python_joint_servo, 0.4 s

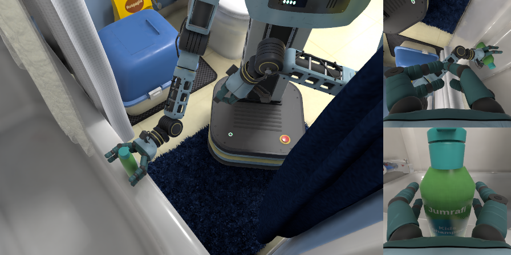R joints -5 12 6 54 49 44 65, 457 -491 106, 79 -61 -1, -61 -79 0, 102, tips 19 -59 131, 19 59 131, -19 59 131, -19 -59 131. L joints 51 0 -81 103 55 -79 -110, 268 -188 284, -8 -43 -90, 91 -40 11, 0, tips 2 0 133, 19 -13 105, -19 -12 106, -19 12 106. Torso joints 523. Camera 792 -220 1007, -49 -6 -87, -11 99 0
right.servo_j([-0.095, 0.201, 0.097, 0.941, 0.860, 0.777, 1.131])
right.gripper.move(0.102)
right.move_thumb(0.019, -0.059, 0.131)
right.move_index(0.019, 0.059, 0.131)
right.move_middle(-0.019, 0.059, 0.131)
right.move_ring(-0.019, -0.059, 0.131)
left.servo_j([0.892, -0.006, -1.421, 1.790, 0.959, -1.379, -1.921])
left.gripper.move(0.000)
left.move_thumb(0.002, 0.000, 0.133)
left.move_index(0.019, -0.013, 0.105)
left.move_middle(-0.019, -0.012, 0.106)
left.move_ring(-0.019, 0.012, 0.106)
torso.move(0.523)

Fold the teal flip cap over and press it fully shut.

right.servo_j([-0.420, 0.065, 0.125, 1.352, 0.869, 0.773, 0.999])
right.gripper.move(0.106)
right.move_thumb(0.019, -0.061, 0.131)
right.move_index(0.019, 0.062, 0.131)
right.move_middle(-0.019, 0.062, 0.131)
right.move_ring(-0.019, -0.062, 0.131)
left.move_index(0.019, -0.013, 0.106)
left.move_middle(-0.019, -0.013, 0.106)
left.move_ring(-0.019, 0.013, 0.106)
